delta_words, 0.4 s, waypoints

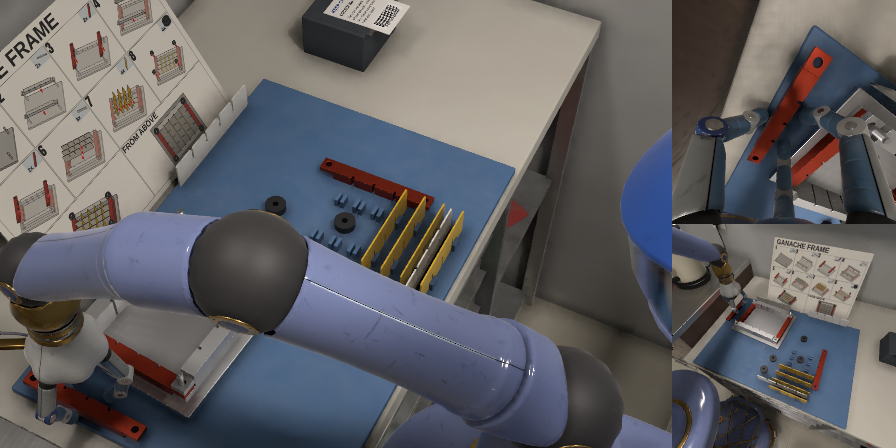R -316 1073 615, 0 100 0, 48 0 88, 41, tips 0 -29 146, 25 14 146, -25 14 146. Base. Camera 1912, -1 78 63, 100 2 0

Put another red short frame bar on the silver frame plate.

R down 10 tipaway 0 close 6t500505500i495498500m505497500 B500500500
